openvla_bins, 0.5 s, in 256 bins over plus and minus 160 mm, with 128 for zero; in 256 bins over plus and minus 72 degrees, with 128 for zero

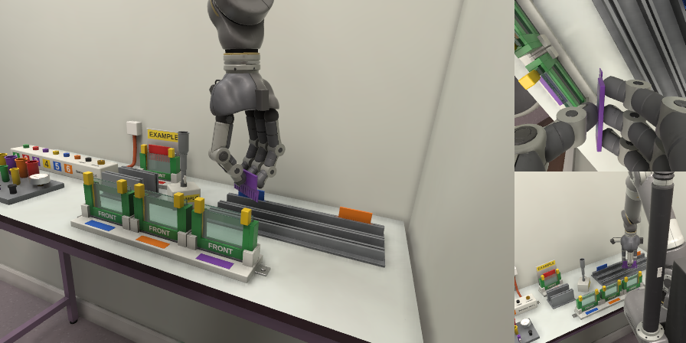R -22 1 550, 2 94 35, 83 -21 52, 0, tips 0 -13 176, 30 10 178, 0 11 178, -30 10 178. Camera 328, 7 -95 -30

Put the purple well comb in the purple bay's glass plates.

105 135 102 132 75 111 0 128 128 128 128 128 128 128 128 128 128 128 128
